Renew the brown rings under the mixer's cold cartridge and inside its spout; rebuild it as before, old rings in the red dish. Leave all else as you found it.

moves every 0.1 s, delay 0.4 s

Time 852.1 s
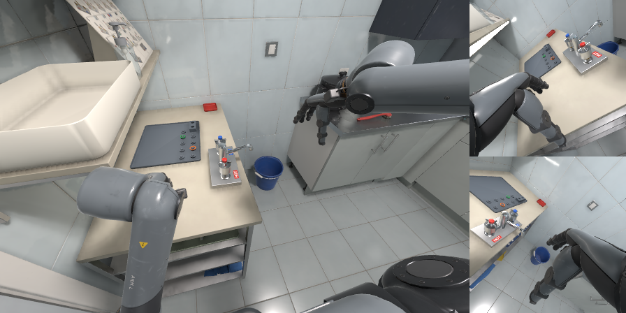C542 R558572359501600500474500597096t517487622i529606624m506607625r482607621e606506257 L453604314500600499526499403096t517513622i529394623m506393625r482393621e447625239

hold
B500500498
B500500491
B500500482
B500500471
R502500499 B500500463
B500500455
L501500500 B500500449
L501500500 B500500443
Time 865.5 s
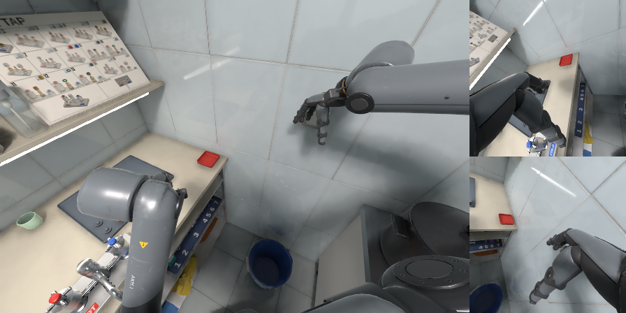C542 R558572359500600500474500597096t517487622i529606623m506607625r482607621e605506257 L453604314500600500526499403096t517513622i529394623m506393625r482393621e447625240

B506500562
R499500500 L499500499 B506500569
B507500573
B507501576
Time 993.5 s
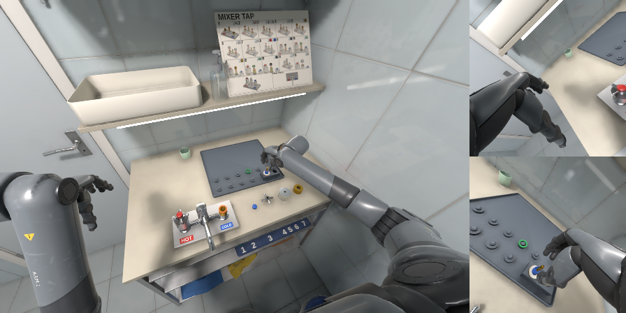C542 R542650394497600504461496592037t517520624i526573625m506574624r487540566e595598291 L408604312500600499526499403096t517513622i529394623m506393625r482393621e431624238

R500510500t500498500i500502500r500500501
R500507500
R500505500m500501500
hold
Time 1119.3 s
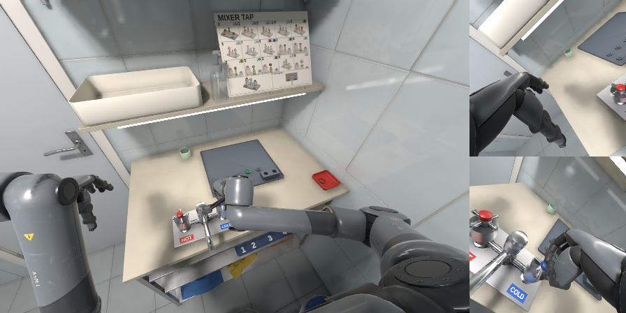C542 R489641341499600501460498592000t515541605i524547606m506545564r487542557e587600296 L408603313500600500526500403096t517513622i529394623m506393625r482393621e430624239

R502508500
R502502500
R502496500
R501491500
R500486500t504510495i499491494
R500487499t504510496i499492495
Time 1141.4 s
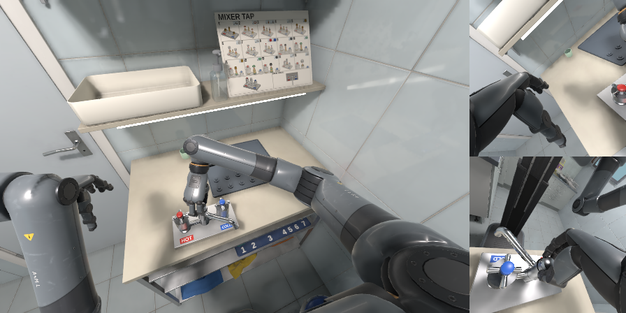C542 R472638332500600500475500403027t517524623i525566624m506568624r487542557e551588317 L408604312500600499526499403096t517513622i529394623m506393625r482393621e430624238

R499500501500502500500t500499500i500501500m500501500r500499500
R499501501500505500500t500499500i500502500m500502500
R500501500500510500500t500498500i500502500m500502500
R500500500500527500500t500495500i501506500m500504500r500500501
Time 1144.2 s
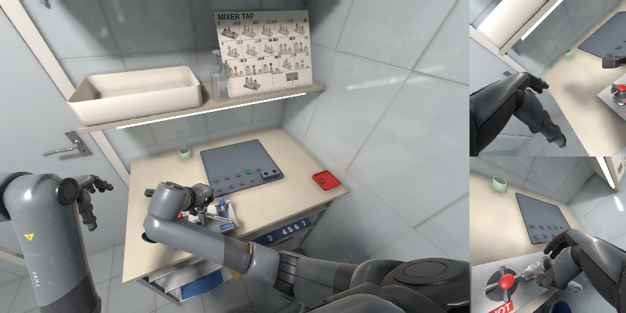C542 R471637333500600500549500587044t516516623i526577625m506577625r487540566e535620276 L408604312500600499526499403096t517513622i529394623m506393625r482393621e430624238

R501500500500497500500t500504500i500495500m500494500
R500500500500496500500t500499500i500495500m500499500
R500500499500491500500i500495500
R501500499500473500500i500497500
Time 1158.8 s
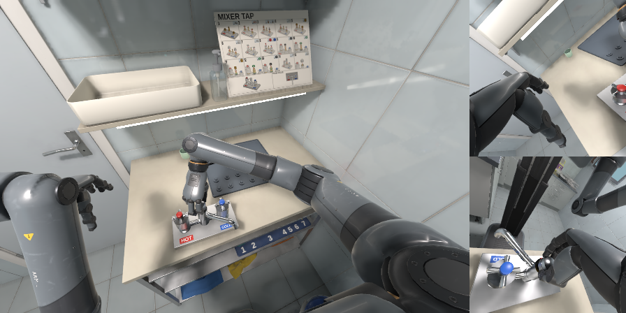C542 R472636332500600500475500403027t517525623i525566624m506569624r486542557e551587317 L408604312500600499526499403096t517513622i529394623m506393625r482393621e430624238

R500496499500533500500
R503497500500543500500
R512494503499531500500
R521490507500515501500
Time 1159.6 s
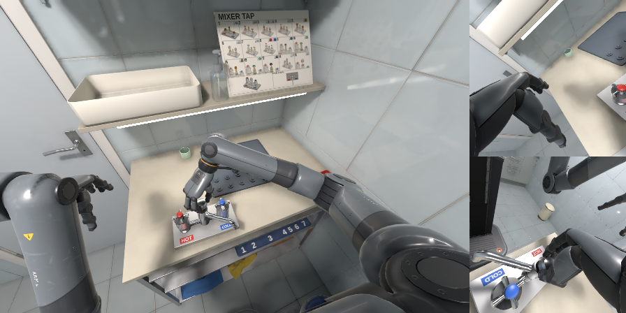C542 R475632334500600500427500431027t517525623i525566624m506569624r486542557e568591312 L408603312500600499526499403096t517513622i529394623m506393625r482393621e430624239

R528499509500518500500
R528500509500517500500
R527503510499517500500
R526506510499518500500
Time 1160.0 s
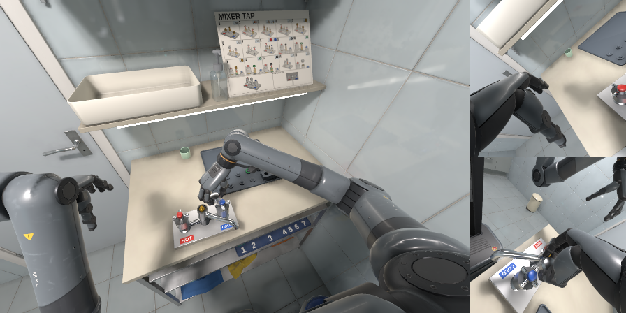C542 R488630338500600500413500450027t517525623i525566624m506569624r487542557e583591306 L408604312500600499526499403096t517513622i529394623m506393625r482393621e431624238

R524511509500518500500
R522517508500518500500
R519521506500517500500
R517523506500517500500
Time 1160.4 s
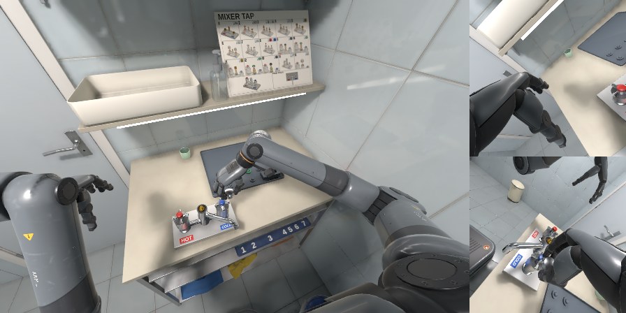C542 R500631342500600500403500475027t517525623i525566624m506569624r486542557e594590298 L408604312500600499526499403096t517513622i529394623m506393625r482393621e431624238

R515524506500518500500
R514525506500518500500
R513526505501518500500
R513526505501518500500
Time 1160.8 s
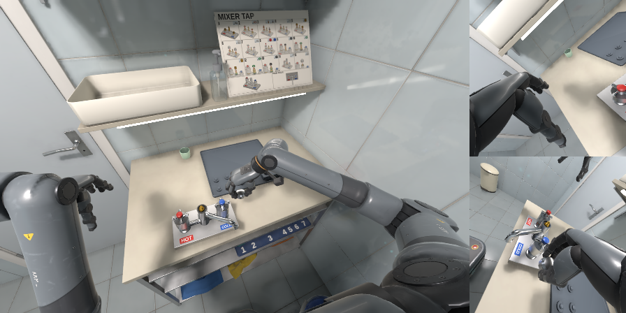C542 R509639346500600500400500502027t517525623i525566624m506569624r486542557e601591290 L408604312500600499526499403096t517513622i529394623m506393625r482393621e430624238

R514526505500517500500
R514526505500516500500
R512524504500511499500
R509521503500506499500
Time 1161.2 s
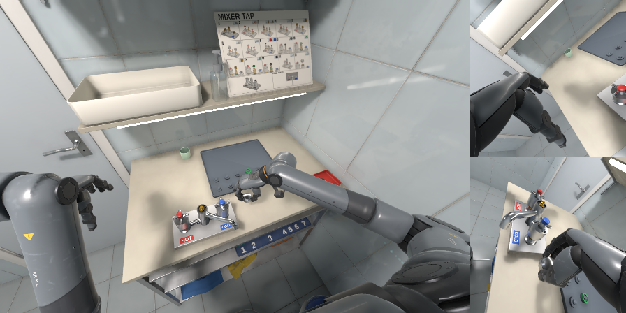C542 R515650348499600500404500529027t517525623i525566624m506569624r486542557e604595282 L408604312500600499526499403096t517513622i529394623m506393625r482393621e430624238

R506515503501503500500
R503511501
R501508500
R500507500
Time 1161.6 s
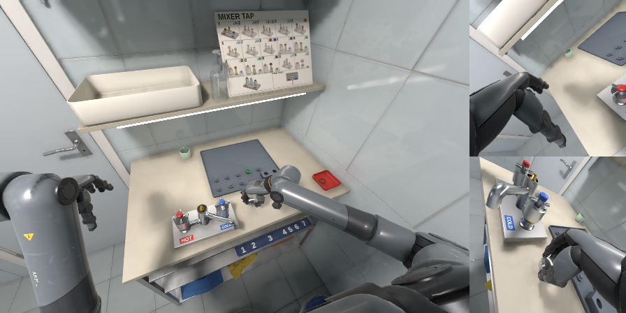C542 R521661350500600499412500548027t517525623i525566624m506569624r486542557e603599277 L408604312500600499526499403096t517513622i529394623m506393625r482393621e430624238

R500507500
R500506500
R500504500
hold
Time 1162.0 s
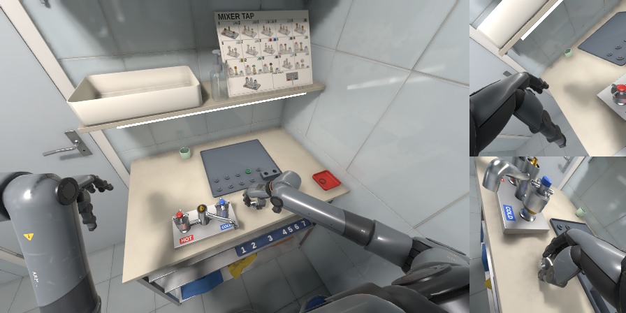C542 R522666350500600500413500549027t517525623i525566624m506569624r486542557e602601276 L408604312500600499526499403096t517513622i529394623m506393625r482393621e430624238

hold
hold
Rt501511498i500495499m500494498
Rt500501500i500500501m500499500
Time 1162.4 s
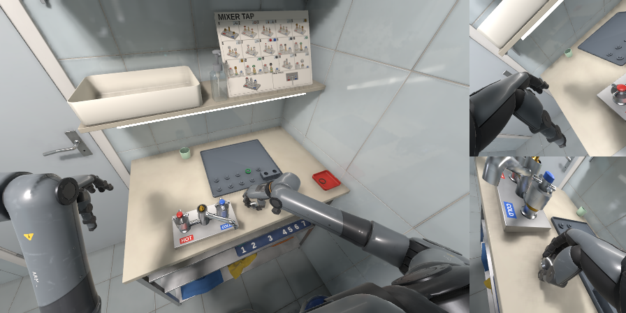C542 R522668351500600500413500549027t517525623i525566624m506569624r487542557e602601276 L408604312500600500526500403096t517513622i529394623m506393625r482393621e430624239

Rt500499500i500501500m500501500
Rt500498500i500501500m500501500
Rt500498500i500502499m500502499
Rt500497500i500502500m500502500
Rt500490500i501509500m500508500r500499504
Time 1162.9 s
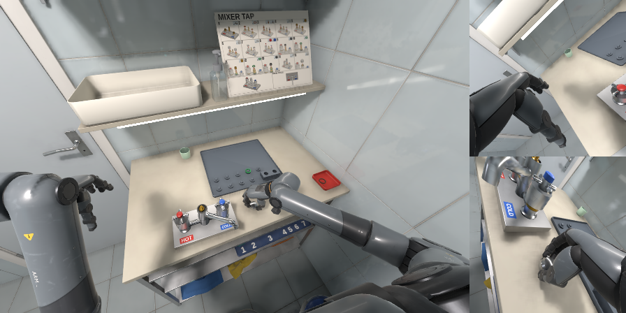C542 R522668351500600500413500549029t517524623i525568625m506571625r486542557e602601276 L408604312500600499526499403096t517513622i529394623m506393625r482393621e431624239

Rt500486500i501511500m500509500r500499505
Rt500485500m500506500r500499505
Rt500488500r500499505
Rt500492500r500499505
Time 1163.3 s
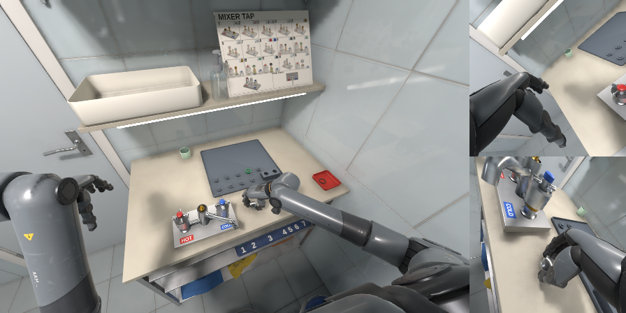C542 R522668351500600500413500549032t517523623i526570624m506573625r487542557e602601276 L408604312500600499526499403096t517513622i529394623m506393625r482393621e431624239

hold
R501498499t500498500
R501489499t500500501
R499480499t500508500i500498500m500498499
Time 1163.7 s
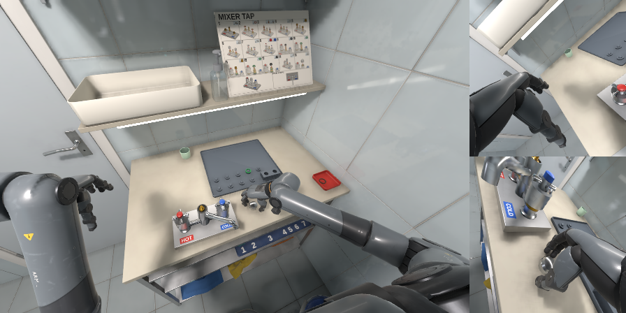C542 R522668351500600500413500549055t517509623i527581624m506581624r487540564e602601276 L408604312500600499526499403096t517513622i529394623m506393625r482393621e431624238

R497477498t501518499i500494500m500493499r500500498
R493474497t500504500i500501500m500501500r500500501
R487468495500499500500r500500501
R481462493500498501500
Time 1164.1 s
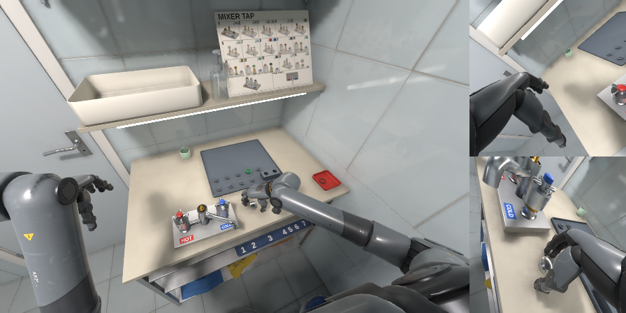C542 R522665350500600500413500549057t517507624i527581624m506581625r487540566e603600276 L408604312500600499526499403096t517513622i529394623m506393625r482393621e430624238

R477458491500498501500
R474457490500498501500
R473458489501497501500
R468465487501497502500
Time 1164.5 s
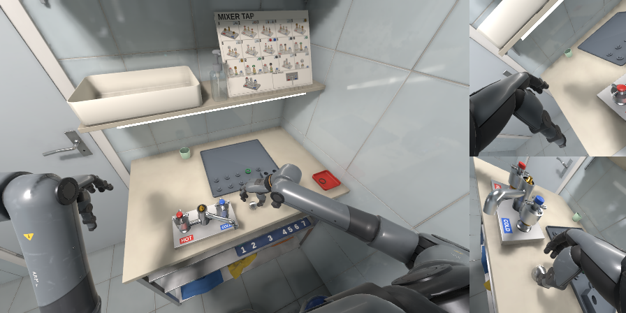C542 R518652349500600501412499548050t517514624i527580624m506581624r487540567e604597278 L408604312500600499526499403096t517513622i529394623m506393625r482393621e430624238

R461476485500497502500
R456487484500497501500
R453496483501497501500
R454502484501498502500
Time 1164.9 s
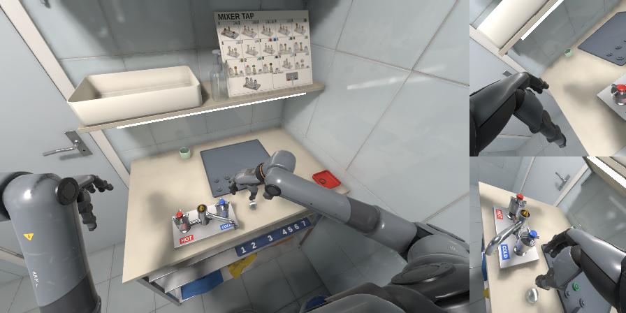C542 R506634345498600502411497545052t517513624i527581624m506581624r487540567e601597284 L408604312500600499526499403096t517513622i529394623m506393625r482393621e430624238

R458504485500498502500
R465505487
R473507489
R483506493
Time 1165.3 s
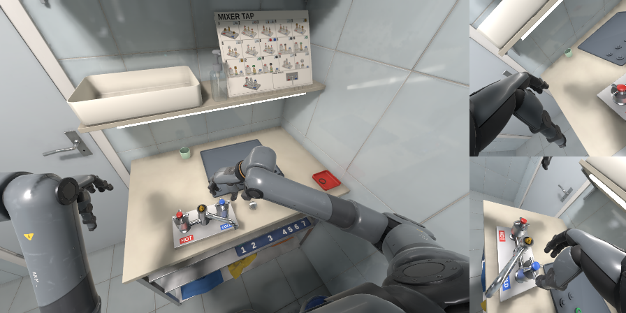C542 R487629338496600502409495541052t517513624i527581624m506581624r487540567e588603292 L408604312500600499526499403096t517513622i529394623m506393625r482393621e430624238

R492503497
hold
R501500500
hold
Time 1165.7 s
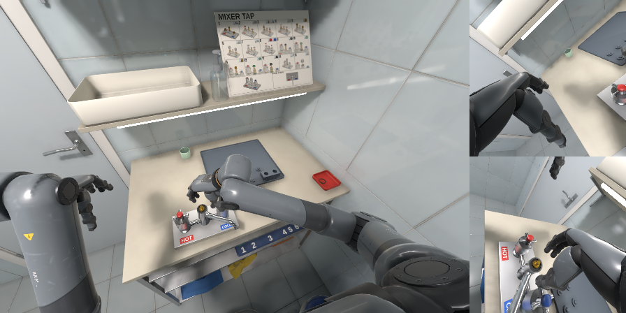C542 R472632332495600502409494540052t517513624i527581624m506581624r487540567e579607294 L408604312500600499526499403096t517513622i529394623m506393625r482393621e431624238

hold
R501506500501499500500
R501513500
R501516500500500500500
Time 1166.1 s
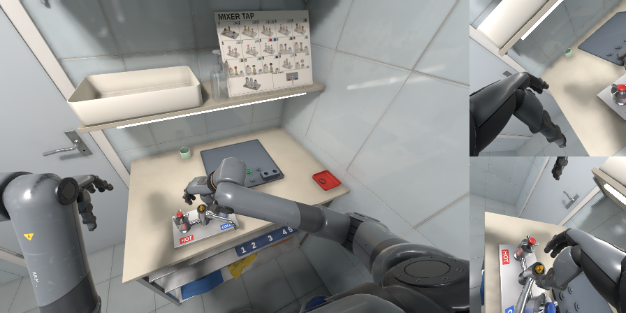C542 R471632332494600502409494540052t517513624i527581624m506581624r487540567e578607294 L408604312500600499526499403096t517513622i529394623m506393625r482393621e430624238

R500515500
R500513500
R500510500
R500507500
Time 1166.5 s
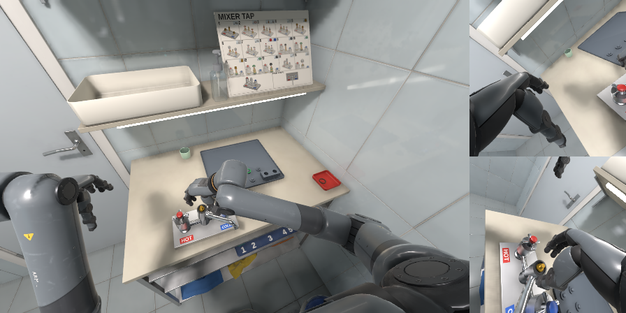C542 R472636332494600503408494539052t517513624i527581624m506581624r487540567e579608293 L408604312500600499526499403096t517513622i529394623m506393625r482393621e430624238

R500505500
hold
hold
Rt500506500i499495500m500495500
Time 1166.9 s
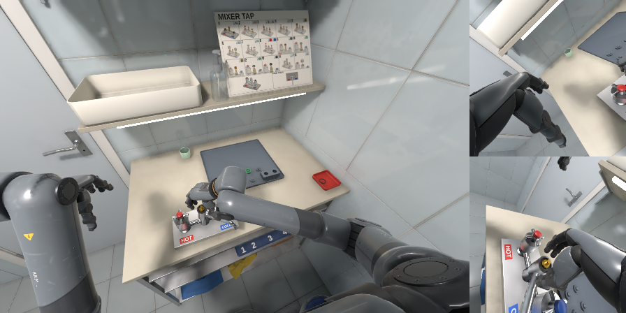C542 R472641332494600502408494539052t517513624i527581624m506581624r487540567e579609291 L408604312500600499526499403096t517513622i529394623m506393625r482393621e430624238

hold
Ri500495500m500495500
Rt500504500i500496500m500495500
Rt500504500i500496500m500496500
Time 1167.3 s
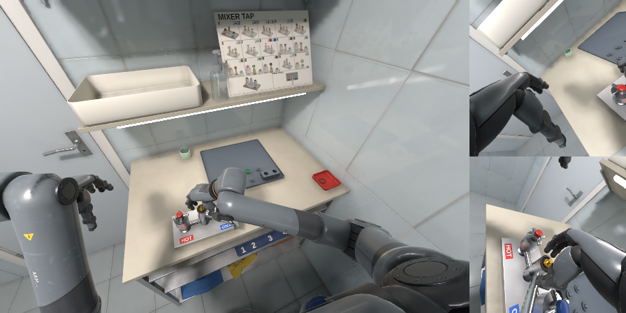C542 R472642332495600503408494539050t517513624i527580624m506580624r487540567e579609291 L408604312500600499526499403096t517513622i529394623m506393625r482393621e430624238

Ri500496500m500495500
Rt500504500i500496500m500496500
Rt500504500i500496500m500496500
Rt500499500i500496500m500501500
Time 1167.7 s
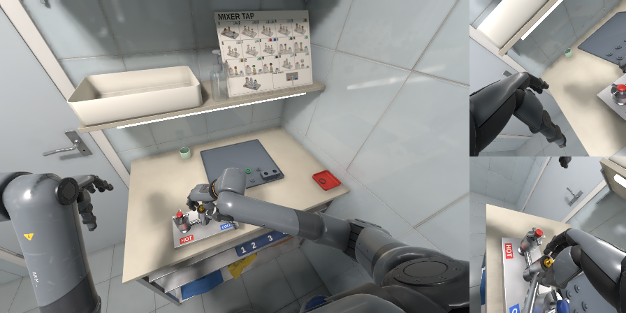C542 R472642332495600502408494539037t517520624i526574624m506573624r487540567e579609291 L408604312500600499526499403096t517513622i529394623m506393625r482393621e430624238

Rt501515497i500494499m500493498r500500499
Rt503532489i499487496m500485494r500500497
Rt505544481i498480493m500479491
R499499500499500498500t505542482r500500497
R498498501498500494500t505542481i498479493m500478491r500500497
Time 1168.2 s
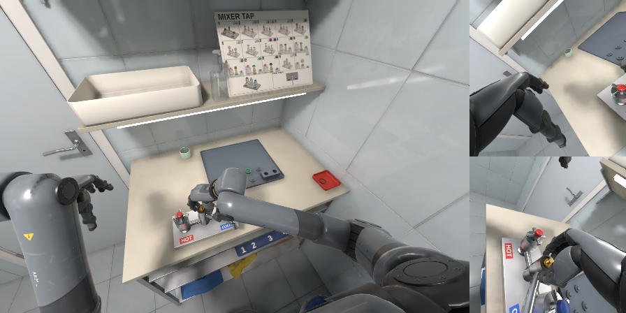C542 R472642332494600503408494539033t517521624i526570625m506571625r487540567e579609291 L408604312500600499526499403096t517513622i529394623m506393625r482393621e431624238

R497497501497500494500r500500497
R498495501498500496500t506542481r500500497
R499493500
R500492500r500501497
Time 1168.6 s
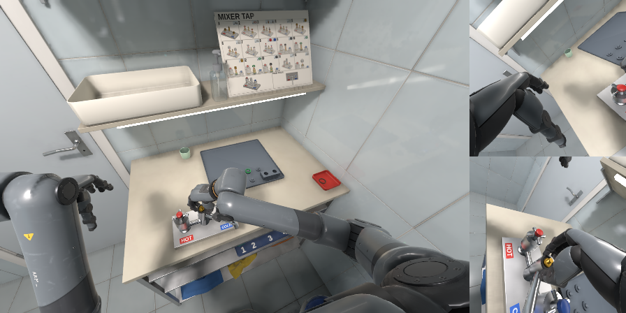C542 R471642332497600502408496540029t516524623i526569624m506570624r487540563e577608293 L408604312500600499526499403096t517513622i529394623m506393625r482393621e430624238

R500491500
R500489500t506539483i498481494m500479492r500501498
R500485500t505533488i499484496m500483494r500501498
R500483500t506536486i499482495m500481493
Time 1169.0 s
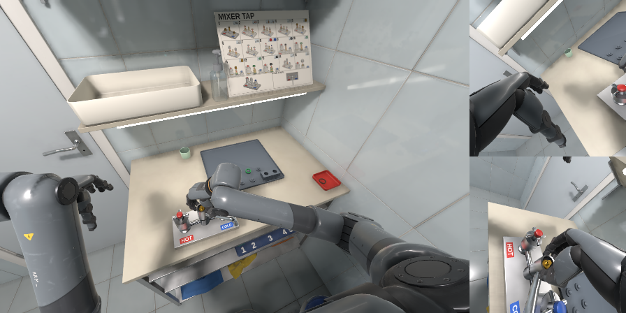C542 R471640332502600499408502540029t516524623i526569624m506570624r487540560e576607295 L408604312500600499526499403096t517513622i529394623m506393625r482393621e430624238

R500483499t506540483i498480494m500479491r500501499
R500483499t506542481i498479493m500478490
R500483500
R500484500m500478491
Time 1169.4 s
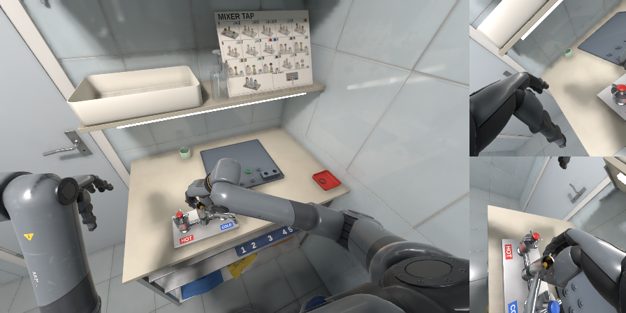C542 R471635332501600499408502540029t516524623i526570624m506570624r487542557e575606297 L408604312500600499526499403096t517513622i529394623m506393625r482393621e431624238

R502483500
R504483501
R512486506
R523490512500499500500
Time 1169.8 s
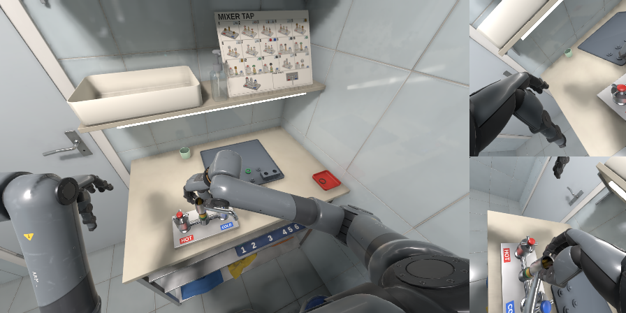C542 R471627332501600499408502540029t517524623i526569624m506569624r486543556e575604299 L408604312500600499526499403096t517513622i529394623m506393625r482393621e430624238

R535494517501499502500
R543497521501498503500
R547498523501498503500
R548498524501498503500
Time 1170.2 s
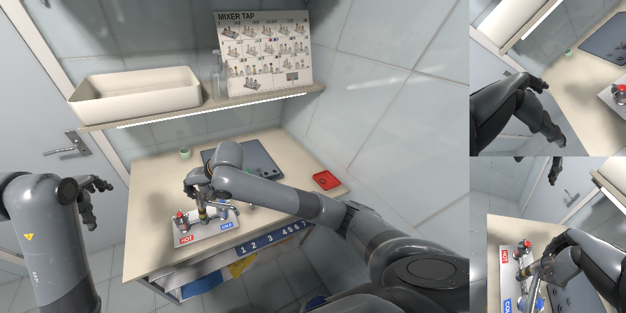C542 R475621334501600499408501540029t517524623i526569624m506569624r486543556e579601300 L408604312500600499526499403096t517513622i529394623m506393625r482393621e431624238

R547499524501498504500
R547500524501498504500
R546505524501498503500
R545513523502498503500
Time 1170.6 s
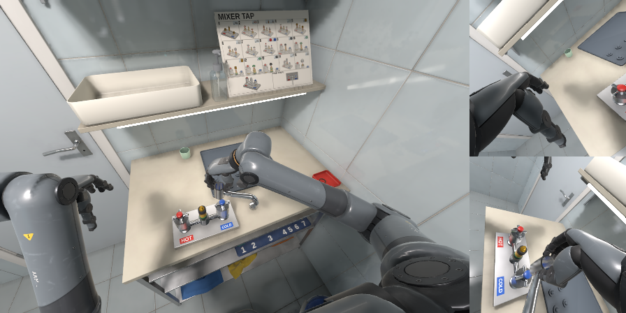C542 R493620344496600501407496537029t517524623i526569624m506569624r486543556e594597292 L408604312500600499526499403096t517513622i529394623m506393625r482393621e430624238

R541522521502498504500
R537531519501498504500
R534536518501498503500
R531538517502498503500
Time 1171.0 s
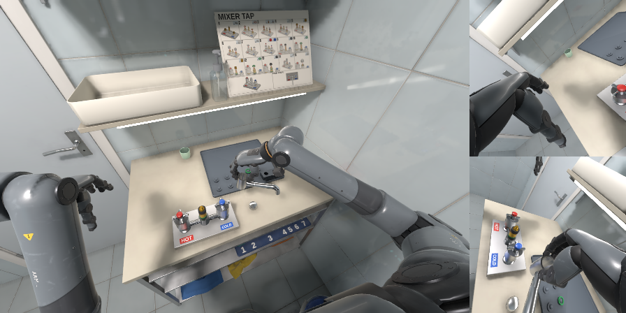C542 R514621354490599503406489534029t517524623i526569624m506569624r486543556e604593284 L408604312500600499526499403096t517513622i529394623m506393625r482393621e430624238

R529536515502498503500
R526533513501499502500
R521527511501499501500
R516522508
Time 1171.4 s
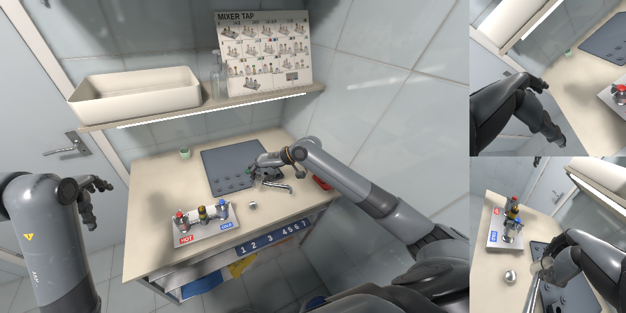C542 R530635362483599505406483531029t517524623i526569624m506569624r486543556e605595278 L408604312500600499526499403096t517513622i529394623m506393625r482393621e430624238

R510516505
R506512503
R502509501
R500507500
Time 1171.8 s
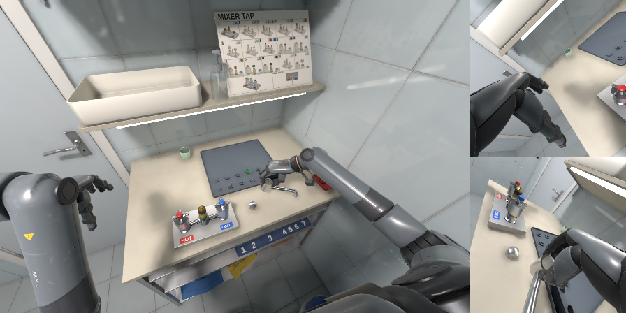C542 R541649367479598506407479528029t517524623i526569624m506569624r486543556e603599278 L408604312500600499526499403096t517513622i529394623m506393625r482393621e430624238

R500506500
R500506500500500500500
R500505500
hold
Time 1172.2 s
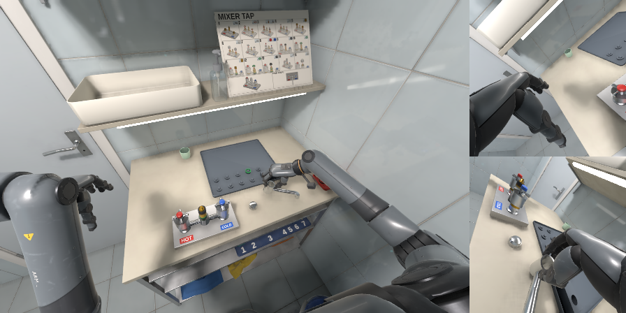C542 R543655369480598506406479528029t517524623i526569624m506569624r486543556e601600279 L408604312500600499526499403096t517513622i529394623m506393625r482393621e430624238

hold
hold
R500501499
R500502500
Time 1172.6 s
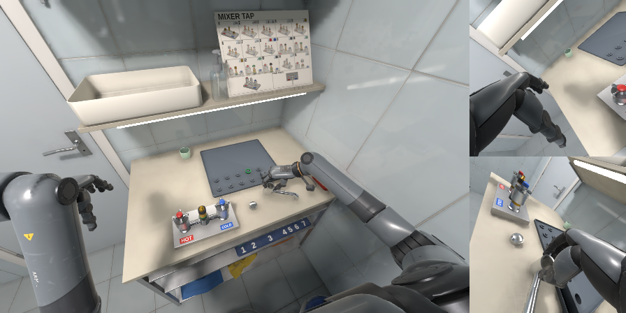C542 R543658369480598506406479528029t517524623i526569624m506569624r486543556e601601279 L408604312500600499526499403096t517513622i529394623m506393625r482393621e430624238

hold
hold
hold
Rt502523493i499489497m500488496
Rt500499500i500499500m500499500
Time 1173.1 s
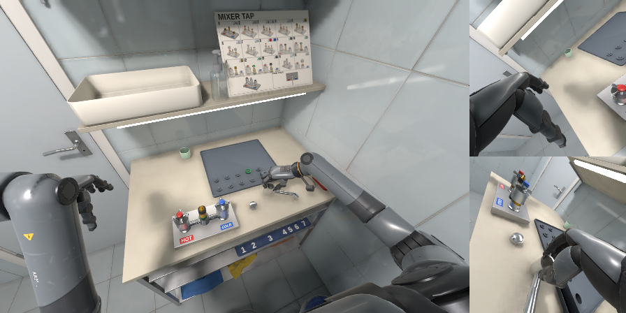C542 R543658369480598506406479528028t517524623i526569624m506569624r486543556e601601279 L408604312500600499526499403096t517513622i529394623m506393625r482393621e430624239

Ri500501500m500501500
Rt500499500i500502500m500502500
Ri500503500m500503500
Rt500499500i500503500m500503500
Rt501491500i501508500m500508500r500499504
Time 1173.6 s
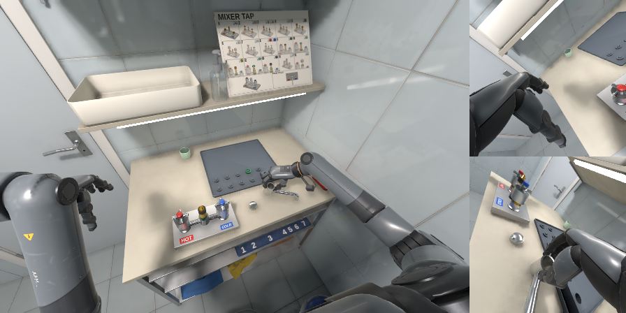C542 R543658369480598506406479528032t516521624i526570624m506570624r486543556e601601279 L408604312500600499526499403096t517513622i529394623m506393625r482393621e430624239

Rt501488500i501509500m500508500r500498506
Rt500489500i500505500m500505500r500498507
Rt500491500r500499505
Rr500500504
hold
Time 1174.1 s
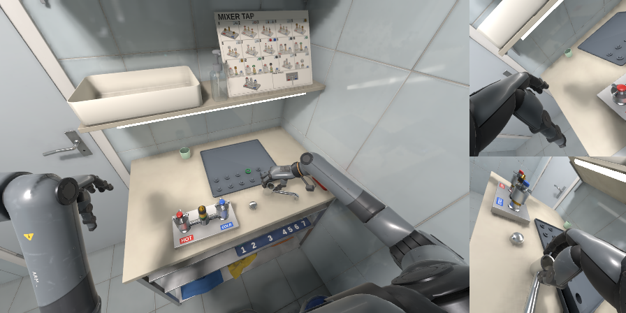C542 R543658369480598506406479528042t517518623i526577624m506577625r487542559e601601279 L408604312500600499526499403096t517513622i529394623m506393625r482393621e430624238

R501498499t499495500r500500502
R501489499
R497481498t499500500
R490477494500501500500t500504500
